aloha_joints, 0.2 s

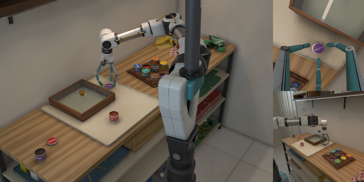R joints 99 58 -111 91 92 -74 48, 616 -412 34, 0 0 -100, 97 -26 0, 69, tips 0 -41 199, 36 21 200, -35 20 199. Torso joints 308. Base. Camera -306 1002 1047, 39 -75 -54, -89 -46 0
[1.736, 1.005, -1.933, 1.597, 1.608, -1.290, 0.837, 0.40, 0.000, -0.041, 0.199, 0.036, 0.021, 0.200, -0.035, 0.020, 0.199, 0.308, 0.000, 0.000, 0.000]

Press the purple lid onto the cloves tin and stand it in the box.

[1.710, 1.001, -1.936, 1.590, 1.596, -1.267, 0.838, 0.34, 0.000, -0.036, 0.199, 0.032, 0.018, 0.200, -0.031, 0.018, 0.199, 0.308, 0.000, 0.000, 0.000]
